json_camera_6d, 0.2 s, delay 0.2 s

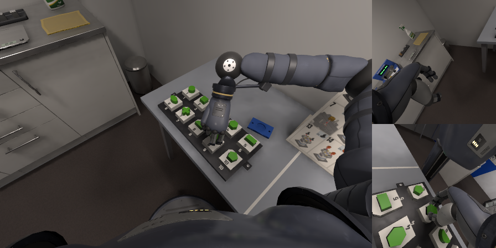R 104 42 500, 3 57 82, -31 78 -54, 15, tips 15 33 124, 24 63 125, 6 63 125, -10 43 56, -22 42 50. L -498 -14 244, 0 54 84, 15 83 -54, 37, tips 15 -21 124, 24 -73 126, 6 -73 126, -10 -41 66, -21 -39 60. Base. Camera 505, 0 -55 -84
{"right": {"position": [0.104, 0.042, 0.500], "rotation": [0.952, 0.235, -0.197, -0.306, 0.784, -0.540], "gripper": 0.015, "thumb": [0.015, 0.033, 0.124], "index": [0.024, 0.063, 0.125], "middle": [0.006, 0.063, 0.125], "ring": [-0.010, 0.043, 0.056], "little": [-0.022, 0.042, 0.050]}, "left": {"position": [-0.498, -0.014, 0.244], "rotation": [0.988, -0.128, 0.082, 0.153, 0.829, -0.538], "gripper": 0.037, "thumb": [0.015, -0.021, 0.124], "index": [0.024, -0.073, 0.126], "middle": [0.006, -0.073, 0.126], "ring": [-0.010, -0.041, 0.066], "little": [-0.021, -0.039, 0.060]}, "base": [0.000, 0.000, 0.000]}

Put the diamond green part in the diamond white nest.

{"right": {"position": [0.104, 0.047, 0.507], "rotation": [0.953, 0.228, -0.199, -0.301, 0.786, -0.540], "gripper": 0.000, "thumb": [0.016, 0.051, 0.118], "index": [0.022, 0.053, 0.122], "middle": [0.006, 0.054, 0.121], "ring": [-0.010, 0.044, 0.055], "little": [-0.022, 0.042, 0.051]}, "left": {"position": [-0.499, -0.014, 0.245], "rotation": [0.988, -0.128, 0.082, 0.152, 0.829, -0.538], "gripper": 0.037, "thumb": [0.015, -0.020, 0.124], "index": [0.024, -0.073, 0.126], "middle": [0.006, -0.073, 0.126], "ring": [-0.010, -0.041, 0.066], "little": [-0.021, -0.039, 0.060]}, "base": [0.000, 0.000, 0.000]}
